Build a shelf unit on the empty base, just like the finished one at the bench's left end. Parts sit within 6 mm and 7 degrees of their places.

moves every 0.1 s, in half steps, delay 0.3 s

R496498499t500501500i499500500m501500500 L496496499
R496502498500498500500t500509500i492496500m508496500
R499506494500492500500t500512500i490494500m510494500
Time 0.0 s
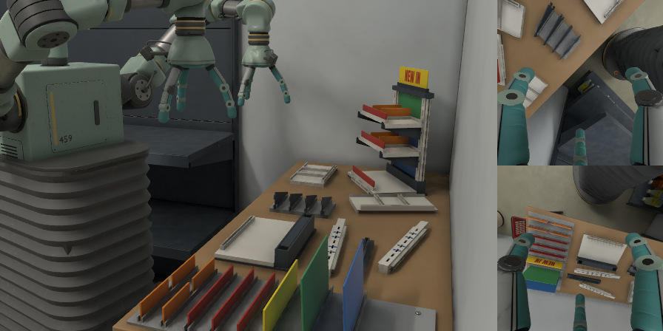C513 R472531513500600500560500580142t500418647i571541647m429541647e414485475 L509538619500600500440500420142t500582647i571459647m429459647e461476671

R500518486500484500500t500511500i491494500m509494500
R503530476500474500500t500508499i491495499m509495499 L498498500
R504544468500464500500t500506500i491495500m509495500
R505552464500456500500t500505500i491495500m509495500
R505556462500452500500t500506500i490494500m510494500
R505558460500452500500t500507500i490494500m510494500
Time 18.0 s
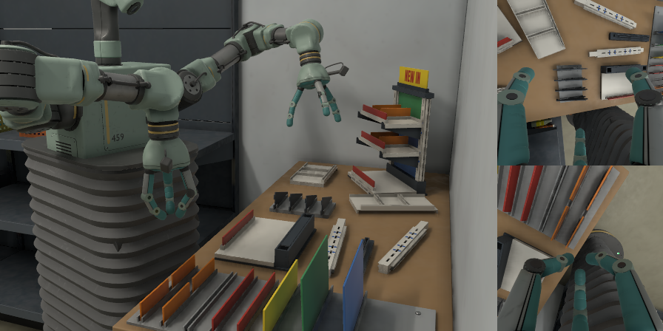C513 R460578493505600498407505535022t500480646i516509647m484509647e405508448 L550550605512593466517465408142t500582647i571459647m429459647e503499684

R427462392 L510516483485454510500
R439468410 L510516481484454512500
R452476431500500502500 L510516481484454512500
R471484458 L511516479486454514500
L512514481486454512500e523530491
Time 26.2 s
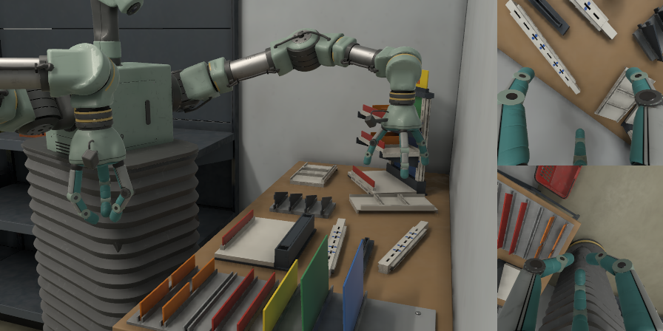C513 R438567460504600499407504536022t500480646i516509647m484509647e367508446 L594570558502600500420502560142t500582647i571459647m429459647e539503604

L493428588501498492500
L488426597501496492500
L481426602501496494500
L474430606501496494500
L468438609501498496500
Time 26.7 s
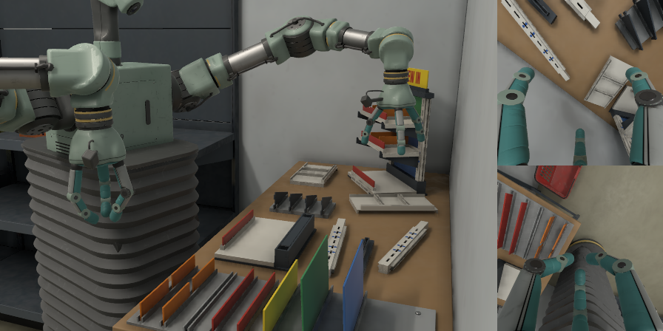C513 R438567460504600499407504536022t500480646i516509647m484509647e367508446 L594557573508600501420506559142t500582647i571459647m429459647e534492620

L460446608499498496500e462482608
L452458605497500496500
L445468598494502497500
L441478587494504497500
L438488577494506499500
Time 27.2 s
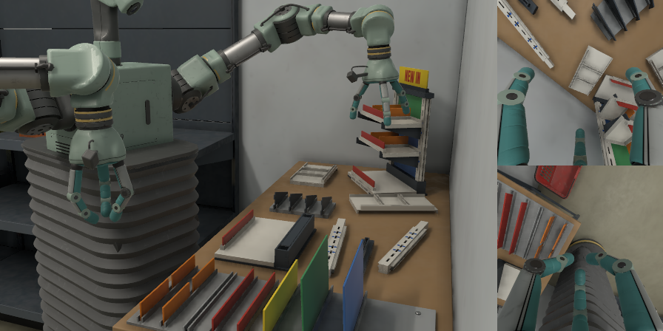C513 R438567460504600499407504536022t500480646i516509647m484509647e367508446 L589544595512599501419509558142t500582647i571459647m429459647e526486643

L436496562492508497500
L435506550492510497500
L435512536490512497500
L436516524490516497500
L438518510488518496500
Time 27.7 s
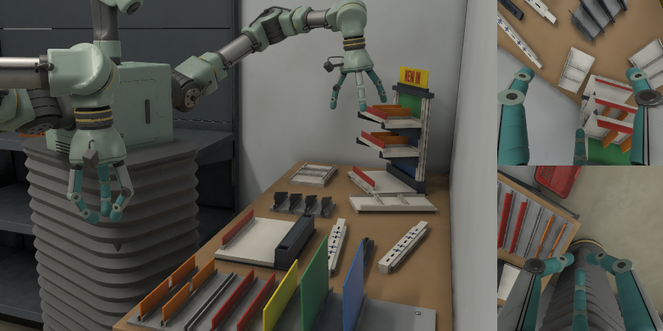C513 R438567460504600499407504536022t500480646i516509647m484509647e367508446 L577541612514599495421514560142t500582647i571459647m429459647e517491665

L441518501489520495500
L443516491491520495500e493566539
L448514483491520493500
L452512480491518491500
L457510476491518491500
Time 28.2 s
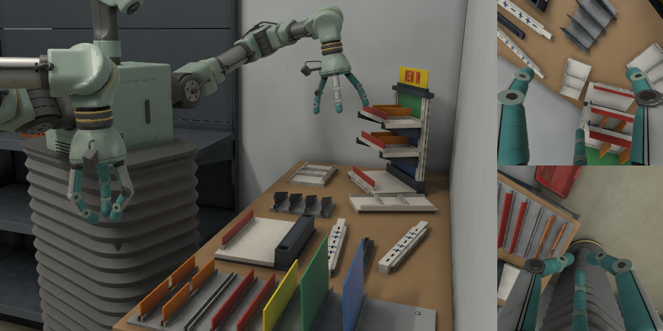C513 R438567460504600499407504536022t500480646i516509647m484509647e367508446 L565545615517598486430522567142t500582647i571459647m429459647e512504678

L461508477493516491500
L465506477495516493500
L470504480495514493500
L476502483495512493500
L481500488
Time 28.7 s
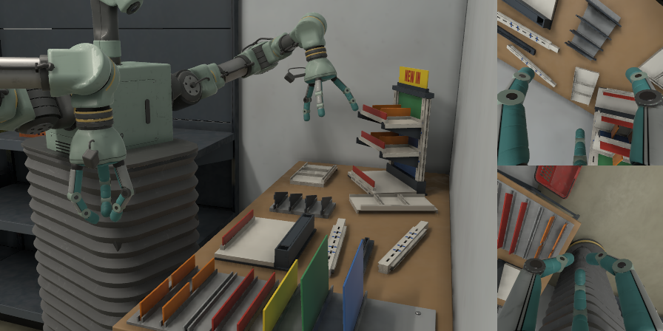C513 R438567460504600499407504536022t500480646i516509647m484509647e367508446 L557547610520595478440530574142t500582647i571459647m429459647e512513682

L487498492498506498500
hold
hold
hold
hold
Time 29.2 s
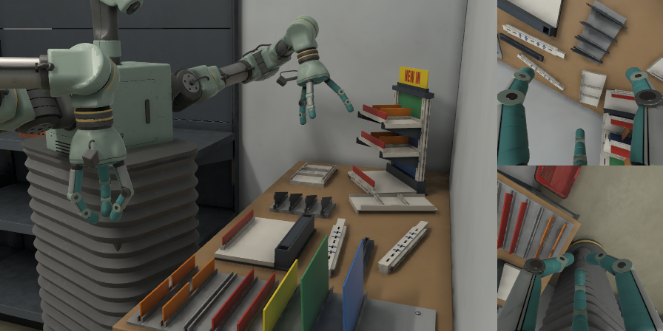C513 R438567460504600499407504536022t500480646i516509647m484509647e367508446 L552548607522594474447534577142t500582647i571459647m429459647e513518682

L498498502
L502500502498498500500e506516497
L512506504496494501500e511526495
L526514503491490505500e515538492
L540524501489486509500e520548488
L553536497484484514500e527562481
Re502498500 L564548492484482516500e534574470
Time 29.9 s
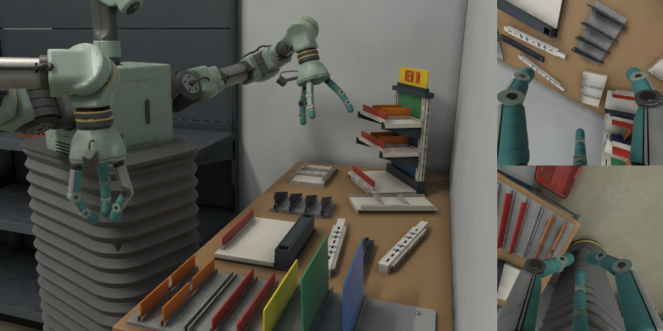C513 R438567460504600499407504536022t500480646i516509647m484509647e367508446 L553548606522594472446535576142t500582647i571459647m429459647e514521682

L571560481483480520500e544578459
L575570467487480523500e552582440
R498498502 L575578447489482525500e561582419
L574582429495484524500e565574403
L570580410499486522500e567560388
